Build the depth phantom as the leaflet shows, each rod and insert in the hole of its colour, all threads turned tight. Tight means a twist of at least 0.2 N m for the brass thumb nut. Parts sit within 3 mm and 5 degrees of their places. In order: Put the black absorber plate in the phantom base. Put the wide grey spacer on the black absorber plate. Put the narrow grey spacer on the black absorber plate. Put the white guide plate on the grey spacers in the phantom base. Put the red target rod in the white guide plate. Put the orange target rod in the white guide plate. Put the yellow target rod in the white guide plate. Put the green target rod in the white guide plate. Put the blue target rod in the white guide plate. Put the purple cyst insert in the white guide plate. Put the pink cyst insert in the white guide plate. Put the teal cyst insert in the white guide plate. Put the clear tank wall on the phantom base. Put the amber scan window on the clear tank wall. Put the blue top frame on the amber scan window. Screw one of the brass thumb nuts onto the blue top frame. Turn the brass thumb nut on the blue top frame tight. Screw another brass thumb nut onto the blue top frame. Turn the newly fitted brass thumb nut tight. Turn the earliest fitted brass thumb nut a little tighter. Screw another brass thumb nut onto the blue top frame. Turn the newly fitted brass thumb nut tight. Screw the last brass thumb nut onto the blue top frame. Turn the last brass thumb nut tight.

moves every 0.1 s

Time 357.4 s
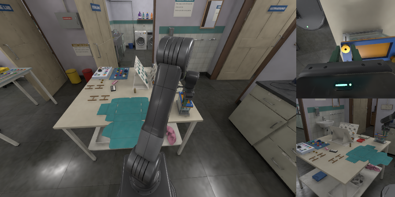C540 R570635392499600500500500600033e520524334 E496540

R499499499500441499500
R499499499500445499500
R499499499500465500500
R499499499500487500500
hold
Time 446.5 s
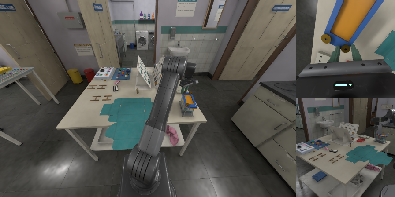C540 R581636430500600500420500441033e529546359 E496540

R499499499500441500500
R499499499500441500500
R499499499500441500500
R500499499500441500500
R499499499500441500500
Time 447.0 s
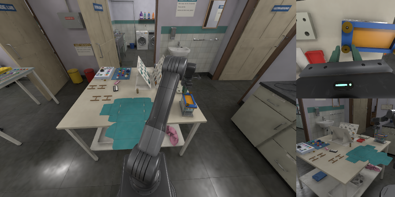C540 R581636430500600500516500401033e529546359 E496540

R499499499500441500500
R499499499500441500500
R499499499500441499500
R499499499500441499500
R499499499500441500500
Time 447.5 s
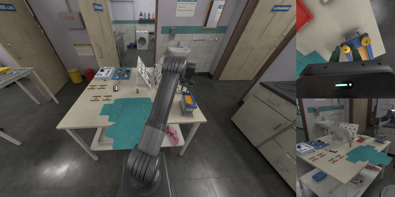C540 R581636430500600500595500468033e529546359 E496540

R499499499500441500500
R499499499500441500500
R499498499500445499500
R499499499500465500500
hold
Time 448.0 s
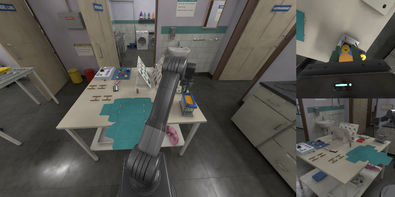C540 R581636430500600500586500551033e529546359 E496540

hold
hold
R499499498500500499467
hold
hold
hold
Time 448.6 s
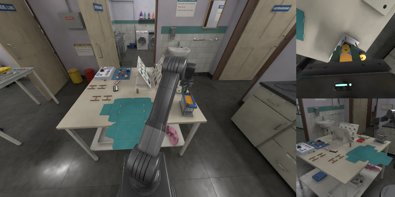C540 R581636430500600500586500551024e529546359 E496540

R499499499
hold
R499499499500504500500
R499499499501524500500
R499498499501547500500
R499498499500557500500
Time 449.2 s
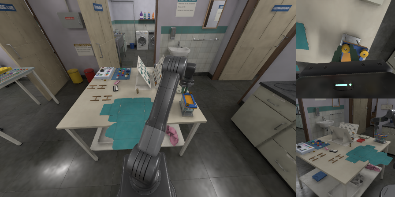C540 R581636430500600500598500518023e529546359 E496540

R499498499500559500500
R499498499501559500500
R499498499501559500500
R500498499501560500500
R500498499501560500500
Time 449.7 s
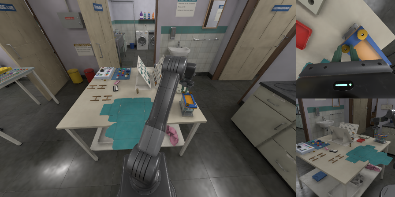C540 R581636430500600500561500421023e529546359 E496540

R500498499501559500500
R499498499501557500500
R499498499501548500500
R499498499501537500500
R499498498501532500500
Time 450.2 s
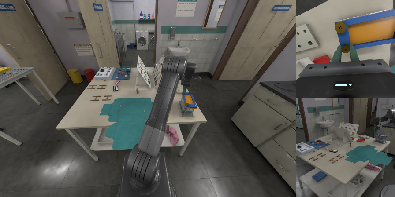C540 R581636430500600500474500404023e529546359 E496540

R500498498501531500500
R500498498500531500500
R499498498500530500500
R499498498500520500500
hold
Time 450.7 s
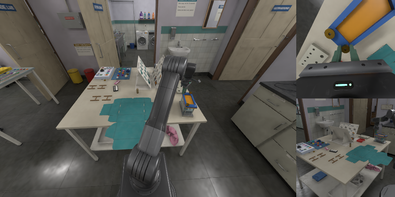C540 R581636429500600500432500427023e529546358 E496540

hold
R499498499500502500517
hold
hold
hold
hold
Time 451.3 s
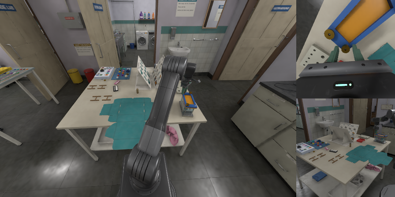C540 R581636430500600500431500428040e529546359 E496540

hold
R499499499
R499491499
R498480498500499500500
R493465496500494500500
R485458492500486500500
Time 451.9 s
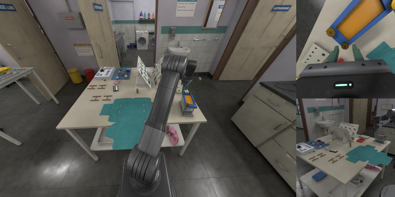C540 R580628429500600500433500426041e527543356 E496540

R471464486500474500500
R460479480500463500500
R454489478500458500500
R453495478500456500500
R453497478500456500500
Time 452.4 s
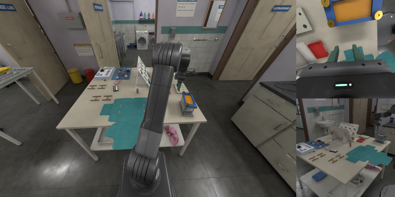C540 R560617420500600501492501400041e515529344 E496540

R453497478499456500500
R453496477499456500500
R453497477500456500500
R453497477500456500500
R453496478500456500500
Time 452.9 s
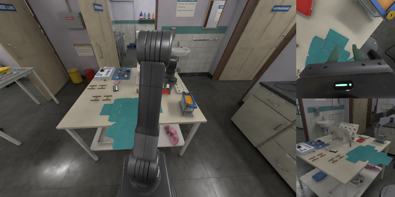C540 R535616409501600501567500426041e503519330 E496540

R454496478499456500500
R454497478499456500500
R453497478500456500500
R453497477500456501500
R454497477499456501500
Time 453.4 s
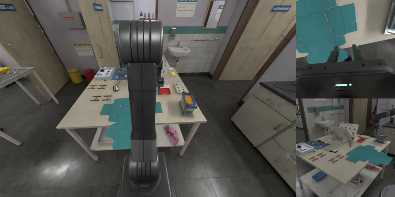C540 R510615398501600501600499499041e494514316 E496540

R455497478499456500500
R458497480500459500500
R463498482500465500500
R474498487500475501500
R484499492500485501500
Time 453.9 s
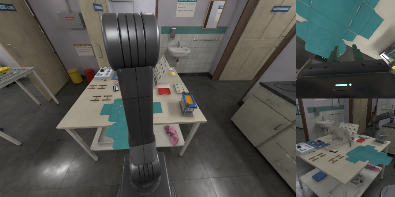C540 R490614388501600500578499562041e490512306 E496540

R493499497500493501500
hold
hold
hold
hold
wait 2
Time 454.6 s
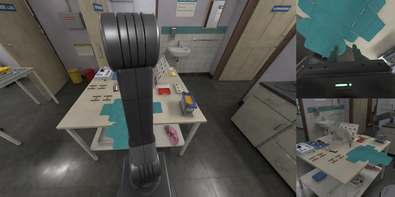C540 R488614388500600500574500567041e490511306 E496540

R501501500
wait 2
R500499499
hold
B500501500
B500505499
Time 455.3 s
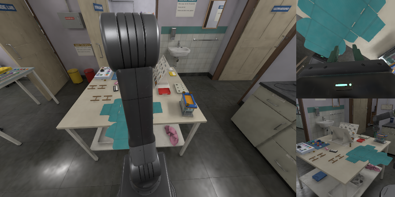C540 R488614388500600500574500567041e490511306 E496540

B499512498
B498518497
B498524496
B498530495
B497536494
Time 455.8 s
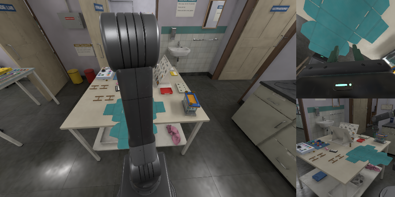C540 R488614388500600500574500567041e490511306 E496540

B497541493
B497546492
B496551491
B496555490
B496559490
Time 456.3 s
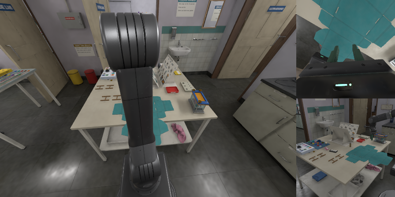C540 R488614388500600500574500567041e490511306 E496540

B495563489
B495566488
B495569488
B495571488
B495573487
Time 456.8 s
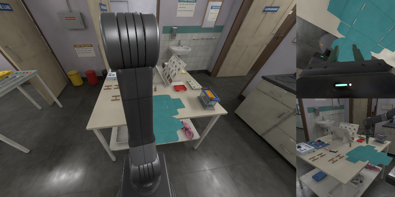C540 R488614388500600500574500567041e490511306 E496540

B495574487
B494574487
B494574487
B495574487
B495574488
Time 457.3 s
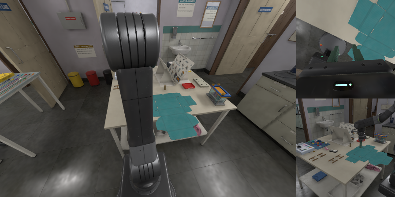C540 R488614388500600500574500567041e490511306 E496540

B495573488
B495571488
B495568488
B495564488
B496561489
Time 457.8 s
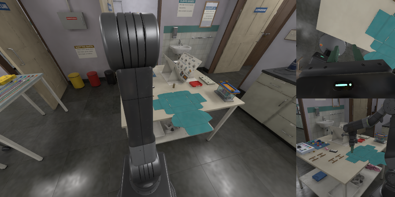C540 R488614388500600500574500567041e487511305 E496540

B496558490
B496554491
B496549492
B496544492
B497539493
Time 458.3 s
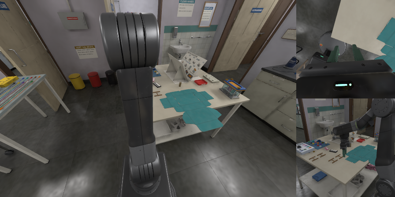C540 R488614388500600500574500567041e490511306 E496540

B498534494
B498528495
B498522496
B499515498
B499509499
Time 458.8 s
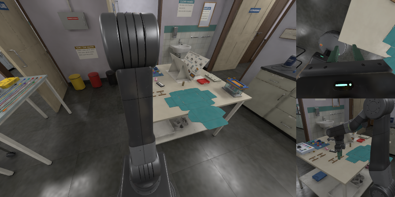C540 R488614388500600500574500567041e491511306 E496540

B500504499
B501504495
B502509489
B504517481
B506523474
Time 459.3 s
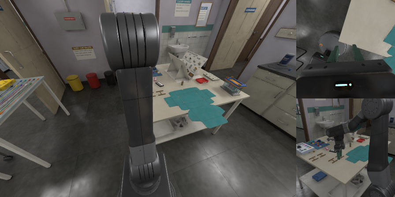C540 R488614388500600500574500567041e489511306 E496540

B508529467
B510535460
B511541453
B513546446
B515551441
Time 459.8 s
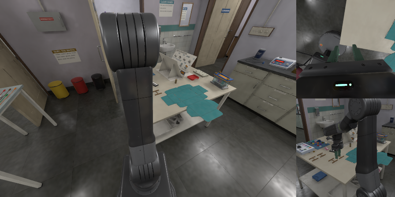C540 R488614388500600500574500567041e490511306 E496540

B517555436
B518559431
B519562427
B520565424
B521567421
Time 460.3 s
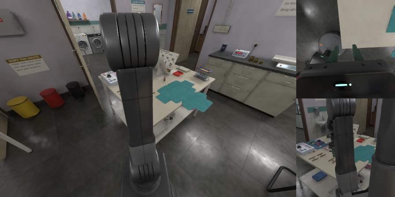C540 R488614388500600500574500567041e487511307 E496540

B522569419
B523571418
B523571417
B522571417
B522570418
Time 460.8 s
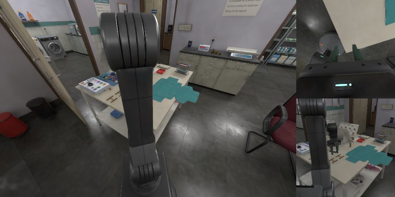C540 R488614388500600500574500567041e490511306 E496540

B522569420
B521566422
B520564425
B519561428
B518558432
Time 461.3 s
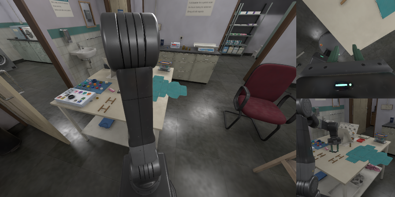C540 R488614388500600500574500567041e490511306 E496540

B516554437
B514550443
B513545449
B511539455
B509533461
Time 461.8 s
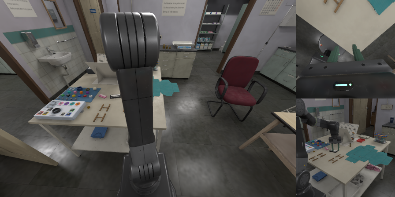C540 R488614388500600500574500567041e491512306 E496540

B507527468
B506521475
B504515483
B502508491
hold
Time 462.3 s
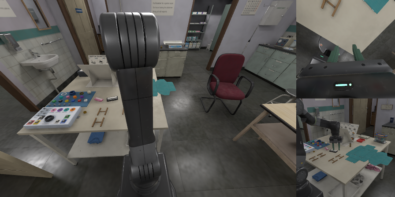C540 R488614388500600500574500567041e490512306 E496540

hold
hold
hold
hold
R491501500500499500500
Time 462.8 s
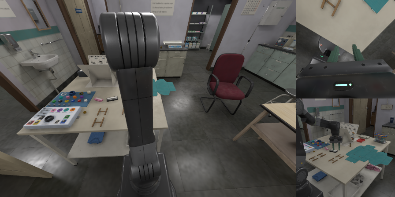C540 R488614388500600500574500567041e490511306 E496540

R481504501500497500500
R466507502500494500500
R454510503500492500500
R448511504500492500500
R447512504500491500500
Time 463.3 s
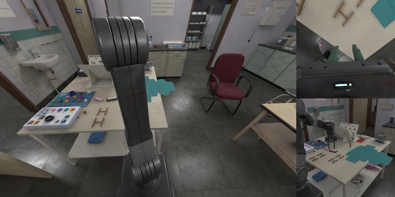C540 R467619390501600500566499575041e484513311 E496540

R447512504500491501500
R447511504500491501500
R447511504500492501500
R447511504500491501500
R447511504500491501500
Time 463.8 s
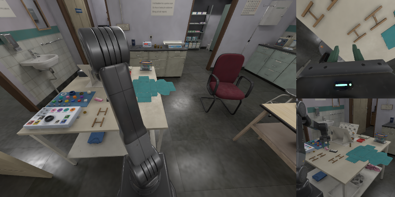C540 R438625392500600500552500585041e472518319 E496540

R448511503500491500500
R448512503500492500500
R448511504500492501500
R448511504500491501500
R448511504500491501500
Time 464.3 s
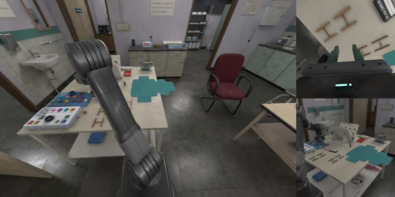C540 R410631395501600500538500593041e455526327 E496540

R447511504500491501500
R448511504501491501500
R448511504501491501500
R449510503500492501500
R448511504500492500500
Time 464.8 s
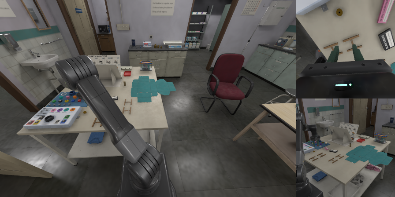C540 R381638398500600500523500597041e438539333 E496540

R448512504500491500500
R450515503500491501500
R455520503500492501500
R469529502500495501500
R483534501
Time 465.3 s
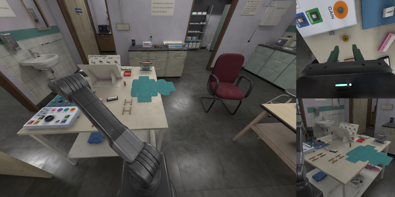C540 R359650400501600499510501600041e421559337 E496540

R494528500501499501500
R499517499
R501507499
hold
hold
R502499499
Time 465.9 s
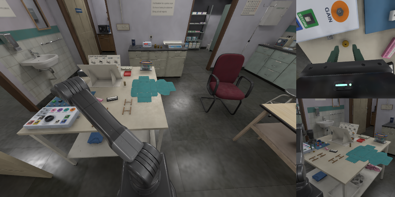C540 R358657400500600500509500600041e418563338 E496540

hold
R501500499500501500500
R502506499500507500500
R503513499500513500500
R503518499500513500500
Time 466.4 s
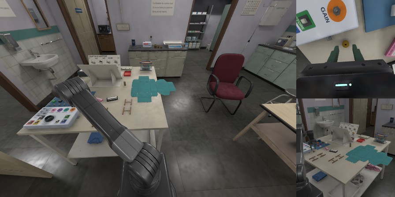C540 R358660400500600500519500598041e418564339 E496540

R502520499500510500500
R501518499500506500500
R501513499
R501505499
R501501499
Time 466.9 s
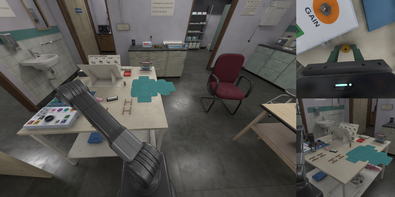C540 R359668400500600500528500596041e417568340 E496540

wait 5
R502498499
hold
hold
hold
R501499499500500500460
hold
hold
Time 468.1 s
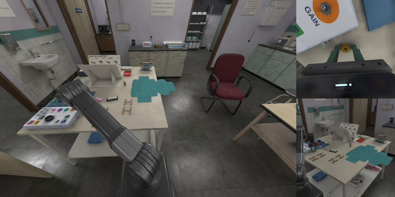C540 R359668400500600500528500596041e417567340 E496540

hold
hold
hold
R501498499
R501497499
R501492499
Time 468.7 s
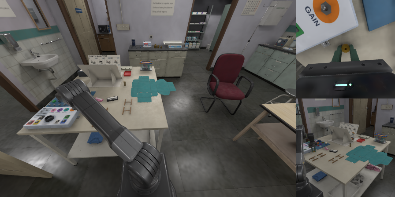C540 R359668399500600500528500596023e417567340 E496540

R501485500
R504473499500499500500
R511459498500496500500
R523456497500492500500
R538463497500486500500
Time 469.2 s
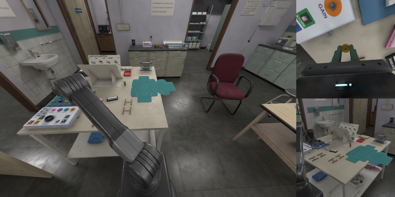C540 R364652399500600500522500597023e423557337 E496540

R548473496500482500500
R553479495500480500500
R554483494500480500500
R554484495500480499500
R554484495500480499500
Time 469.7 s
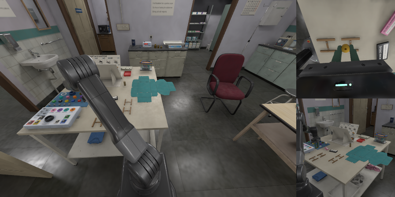C540 R388642397499600500490500600023e440537333 E496540

R554484495500479499500
R555483495500479500500
R555483495500480500500
R555484494500480500500
R554484494500479499500
